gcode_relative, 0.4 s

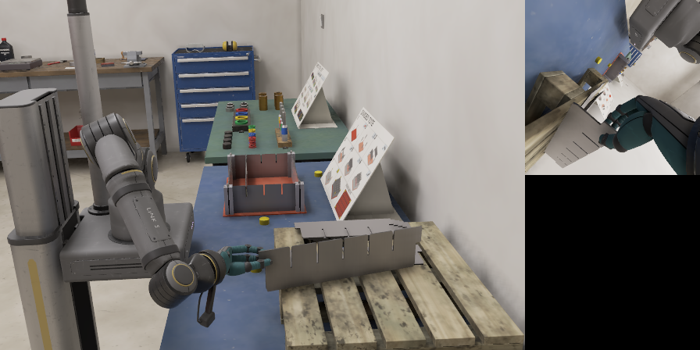R 355 -292 952, 96 23 -14, -23 97 0, 12, tips 13 27 105, 20 52 106, 5 52 105. Base. Camera 331 -1241 1444, 3 95 -32, 100 -4 -3

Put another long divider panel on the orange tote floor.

G91 G1 X20.3 Y4.5 Z-0.7 A-5.2 B20.8 C-1.1 S12.6
